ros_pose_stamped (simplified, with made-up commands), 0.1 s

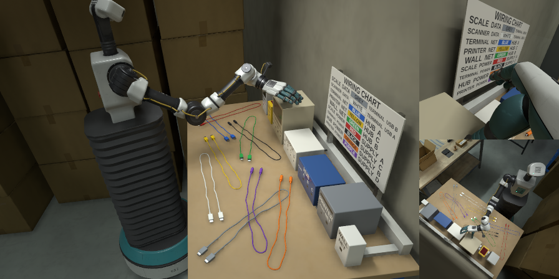R 697 -379 1076, 52 -37 -77, 8 -88 48, 96, tips 29 -23 119, 21 106 124, 4 106 125, -13 107 122, -28 104 102. Base. Camera -25 -1378 1658, 25 81 -53, 93 -36 -10
pose: {position: {x: 0.6973, y: -0.3790, z: 1.0755}, orientation: {x: 0.935, y: 0.104, z: 0.254, w: 0.226}}
gripper: {position: 0.0960}
thumb: {thumb_x: 0.0289, thumb_y: -0.0229, thumb_z: 0.1185}
index: {index_x: 0.0211, index_y: 0.1057, index_z: 0.1242}
middle: {middle_x: 0.0040, middle_y: 0.1064, middle_z: 0.1253}
ring: {ring_x: -0.0125, ring_y: 0.1067, ring_z: 0.1216}
little: {little_x: -0.0281, little_y: 0.1044, little_z: 0.1022}
base: {forward: 0.0000, left: 0.0000, turn_left: 0.000}

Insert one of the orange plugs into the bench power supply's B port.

pose: {position: {x: 0.6715, y: -0.4678, z: 1.0488}, orientation: {x: 0.891, y: 0.063, z: 0.309, w: 0.327}}
thumb: {thumb_x: 0.0139, thumb_y: -0.0079, thumb_z: 0.1245}
index: {index_x: 0.0211, index_y: 0.1056, index_z: 0.1243}
middle: {middle_x: 0.0039, middle_y: 0.1063, middle_z: 0.1253}
ring: {ring_x: -0.0126, ring_y: 0.1067, ring_z: 0.1216}
base: {forward: 0.0000, left: -0.0001, turn_left: 0.000}
